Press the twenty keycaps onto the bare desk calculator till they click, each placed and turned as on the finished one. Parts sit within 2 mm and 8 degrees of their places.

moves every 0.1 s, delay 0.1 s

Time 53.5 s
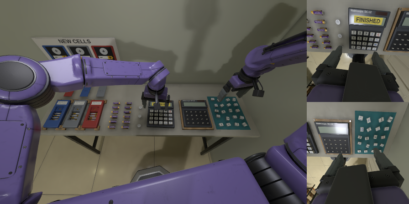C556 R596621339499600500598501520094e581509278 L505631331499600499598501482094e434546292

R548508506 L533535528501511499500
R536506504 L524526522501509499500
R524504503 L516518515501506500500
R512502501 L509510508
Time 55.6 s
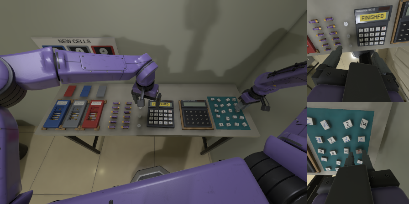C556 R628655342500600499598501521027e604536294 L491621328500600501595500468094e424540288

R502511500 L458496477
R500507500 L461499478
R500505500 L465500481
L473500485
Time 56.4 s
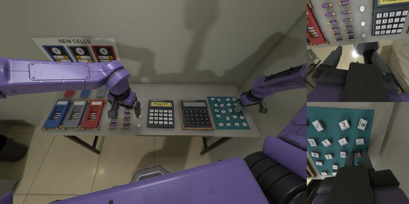C556 R629660343500600500598500521027e605540295 L471619317500600500595500468094e404536277

L499500500500500500500
R500500500
hold
L500500500
R500500500500500500473
hold
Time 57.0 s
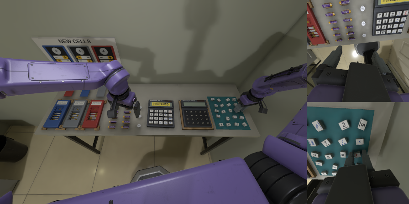C556 R629660343500600500598500521027e605540295 L471619317500600500595500468094e403536277

hold
hold
R500499500
R500493500
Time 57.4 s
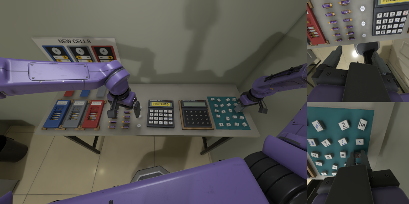C556 R629660343500600500598500521019e605540295 L471619317500600500595500468094e403536277

R499486499
R493481499
R485481498500501500500
R470479497499503500500
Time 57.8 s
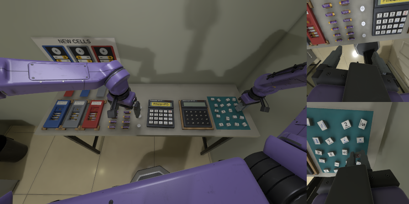C556 R628655343500600500598500521019e604537294 L471619317500600500595500468094e403536277

R457479496499506500500
R448484495499507500500
R444491495500507500500
R443497494500507501500
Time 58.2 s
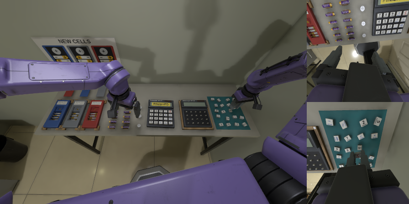C556 R614649341501600500599499514019e596528294 L471619317500600500595500468094e404536277

R444500494500507501500
R445500494500507501500
R445500495500507500500
R448500495500506500500
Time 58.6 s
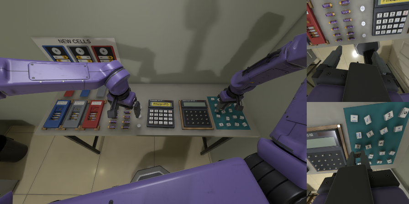C556 R594648340500600500600500506019e584523297 L471619317500600500595500468094e403535277

R453501495499505500500
R465505496500504501500
R477509497500503501500
R488509499
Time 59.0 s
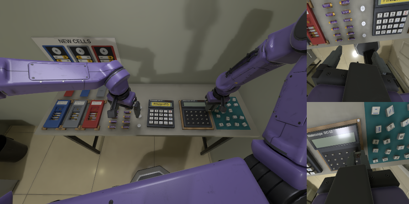C556 R579649338500600500600500500019e573520299 L471619317500600500595500468094e404536277

R495506500
R499503500
hold
R500501500
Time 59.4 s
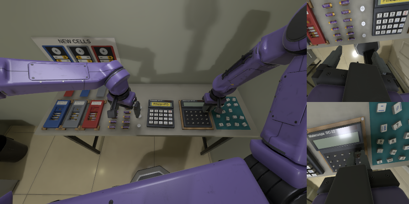C556 R577652338500600500600500499019e571522300 L471619317500600500595500468094e403535277

hold
hold
hold
R500502500
R499505500
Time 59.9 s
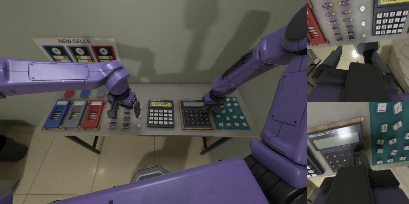C556 R577652338500600500600500499019e571522301 L471619317500600500595500468094e403536277

R499507501
R500507501
R500509500
R500511500
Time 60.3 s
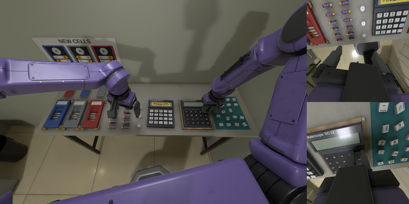C556 R577654338500600500600500499019e571523302 L471619317500600500595500468094e403536277

hold
hold
R500504500
R500501500
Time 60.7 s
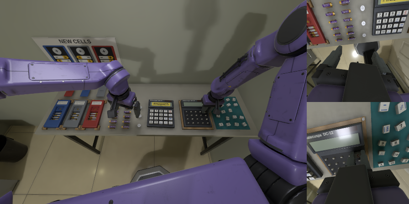C556 R577655339500600501600500499019e571525304 L471619318500600500595500468094e404536278

hold
hold
hold
R500501500500500500510
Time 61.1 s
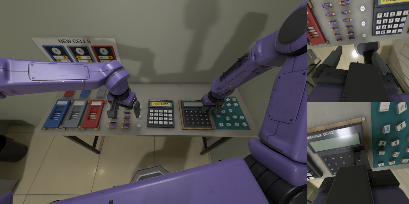C556 R577655339500600500600500499019e571524303 L471619317500600500595500468094e403536277

R500501500500500500508
hold
hold
R501497500
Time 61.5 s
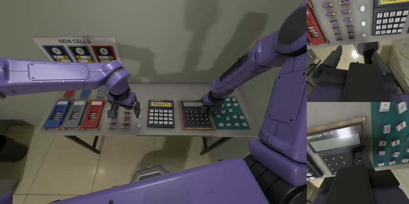C556 R577655339500600500600500499027e571524303 L471619317500600500595500468094e404536277

R501491500
R503486501500501500500
R507484501500503500500
R518487502500507500500
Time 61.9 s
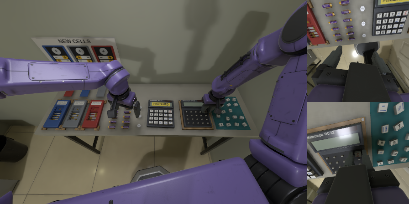C556 R577653339500600500600500498027e571523301 L471619317500600500595500468094e403535277

R531492505500512500500
R540503507499515500500
R542517508500516500500
R535524507500514500500
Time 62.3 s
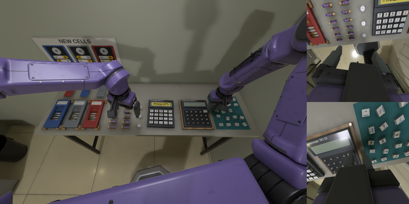C556 R586650340500600500599500486027e576522300 L471619317500600500595500468094e404536277

R526522505500510499500
R515515503500506499500
R507510501
R502508500
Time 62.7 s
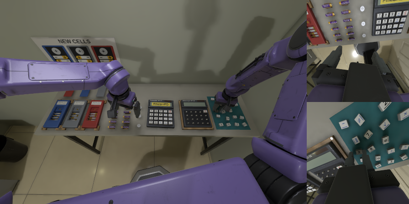C556 R596657342500600499596500473027e581529303 L471619317500600500595500468094e403535277

R500506500
hold
R500502500
hold
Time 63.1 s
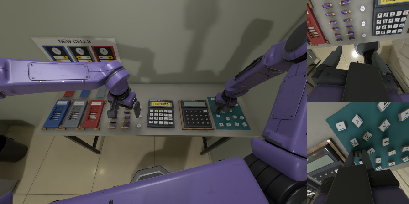C556 R596659342500600500596500472027e581531305 L471619317500600500595500468094e403535277

hold
hold
hold
R500500500500500500473
hold
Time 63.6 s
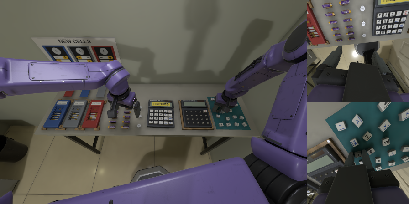C556 R597660342500600500596500472027e582531305 L471619317500600500595500468094e403536277

hold
hold
R500496500
R500489500
R496483499500499500500
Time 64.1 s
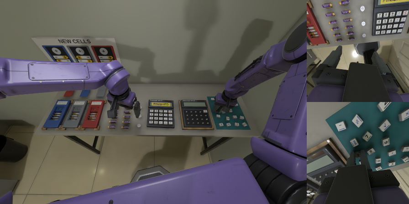C556 R597659342500600500596500472019e582531305 L471619317500600500595500468094e403536277

R490481498500498500500
R478480497500495500500
R463478496500492500500
R451481495500489500500
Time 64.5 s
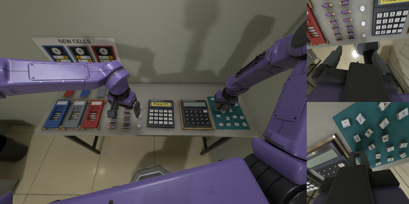C556 R593653342500600500597500475019e579526302 L471619317500600500595500468094e403536277

R445488494500488500500
R446495494500487501500
R450499494499488501500
R459503495499490501500
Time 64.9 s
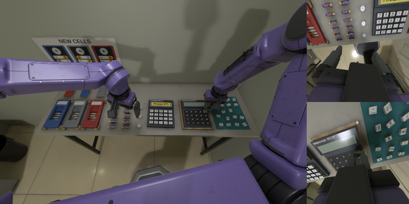C556 R576648340501600500599499488019e568520300 L471619317500600500595500468094e404536277

R471508496500493501500
R482509498
R491508499
R497505500
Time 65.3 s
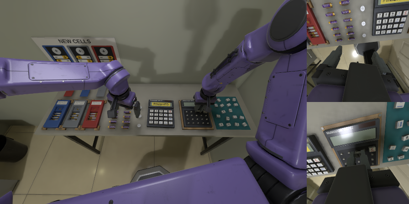C556 R564650339500600500600500498019e562521301 L471619317500600500595500468094e404535277

R500503500500500500500
hold
hold
hold
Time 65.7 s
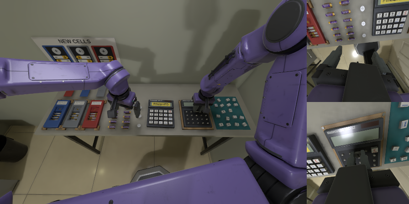C556 R563652339500600500600500498019e562521301 L471619317500600500595500468094e403536277

hold
R500502500
R500505500
R499507500
R499507500
R500509500
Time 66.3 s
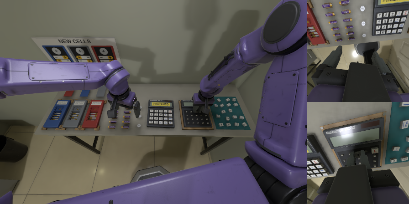C556 R563653339500600500600500498019e562522302 L471619317500600500595500468094e403536277

R500511499
R500509500
R500507500
R500504500
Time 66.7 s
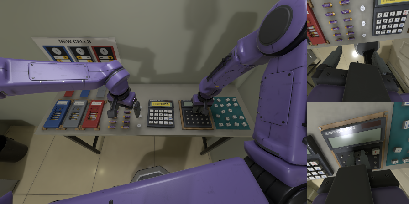C556 R563655339500600500600500498019e562524305 L471619318500600500595500468094e404536278

R500502500
hold
R500501500
hold
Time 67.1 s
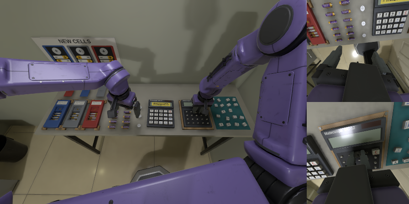C556 R563655339500600500600500498019e562524304 L471619317500600500595500468094e404536277

hold
R500501500500500500510
R500501500500500500504
hold
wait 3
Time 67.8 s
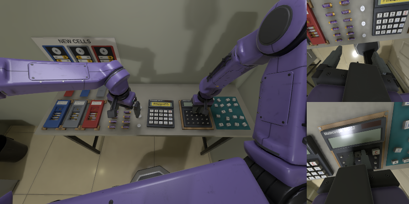C556 R563655339500600500600500498023e562524304 L471619317500600500595500468094e403535277

R500499500
R500494500
R501488500
R506483502
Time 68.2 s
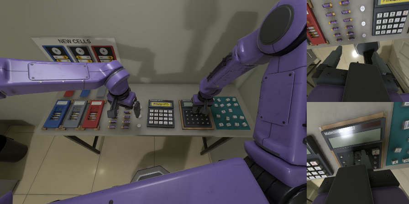C556 R563654339500600500600500498023e562524303 L471619317500600500595500468094e403535277

R515483505500499500500
R532487512
R547494518500498500500
R557499522
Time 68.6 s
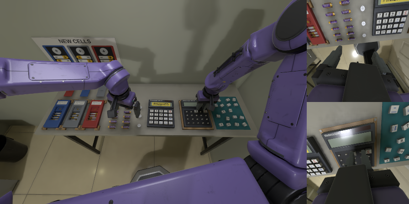C556 R570649341500600500600500499023e565521301 L471619317500600500595500468094e404536277

R559503522500498500500
R556512521
R550521518500498499500
R538524513
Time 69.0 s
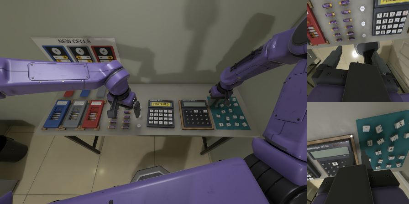C556 R590651349499600500600501501023e578525302 L471619317500600500595500468094e403536277

R526520510
R513515505
R505511502
R500507500
